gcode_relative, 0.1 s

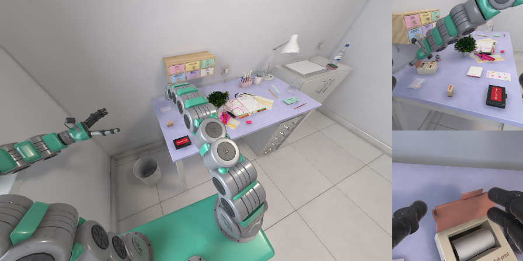R 1001 -192 86, 79 -20 -58, -5 -96 27, 63, tips 0 -41 146, 12 39 147, -12 39 147. L 578 199 299, 37 -93 -7, -93 -36 -9, 126, tips 0 75 145, 12 -74 147, -12 -74 147. Camera 23 -27 738, 61 -23 -76, -36 -93 0

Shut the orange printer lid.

T1 G91 G1 X-0.8 Y-5.0 Z0.8 A0.0 B0.0 C0.0 S63.5
